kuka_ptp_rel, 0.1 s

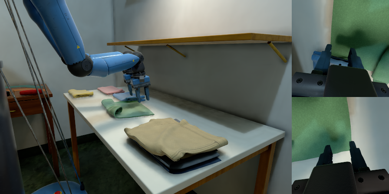R joints -16 15 84 -4 -91 -62, 547 -100 81, 16 -3 -99, 96 -21 16, 40. L joints -19 21 76 -1 -87 -83, 576 48 86, 17 -3 -98, -96 20 -17, 39. Torso joints 746. Base. Camera 16 -956 350, 52 82 -25, 84 -54 0

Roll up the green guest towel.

R: PTP_REL {A1 0.36, A2 1.31, A3 -2.80, A4 0.89, A5 0.17, A6 -0.75}
L: PTP_REL {A1 0.28, A2 1.16, A3 -2.96, A4 0.21, A5 0.69, A6 0.25}
